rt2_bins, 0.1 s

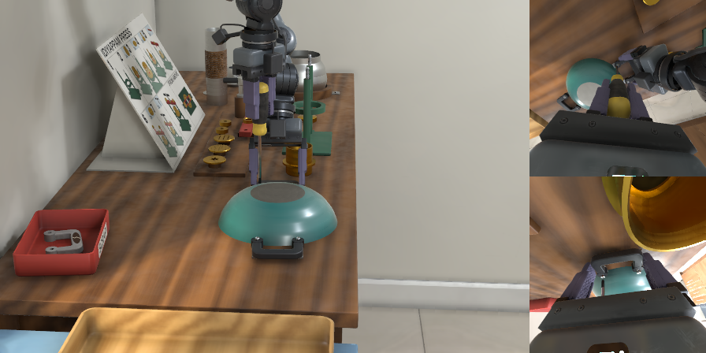R 72 -101 23, 26 43 -87, -86 52 0, 85. L 116 -94 178, 0 0 -100, -96 -29 0, 30. Base. Camera 910 1319 643, -46 -81 -35, -87 50 -1

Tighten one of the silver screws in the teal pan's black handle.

0 128 128 128 128 128 128 51 128 128 128 128 128 170 254 128 128 128
